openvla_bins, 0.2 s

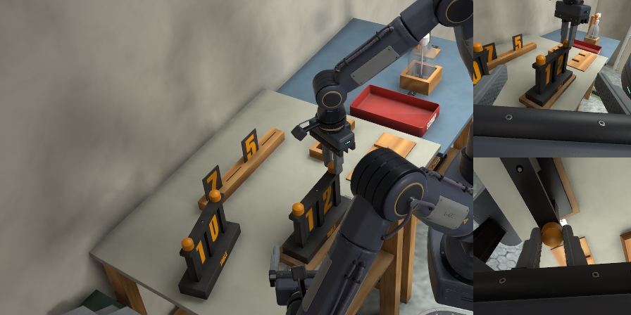R 232 18 1605, 13 74 65, -55 -49 67, 25. L 139 187 1319, 10 -57 82, 99 -4 -15, 110. Base. Camera 1259, -13 -75 -65

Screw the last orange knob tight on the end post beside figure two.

128 128 128 128 128 129 36 128 128 128 128 128 128 255 128 128 128
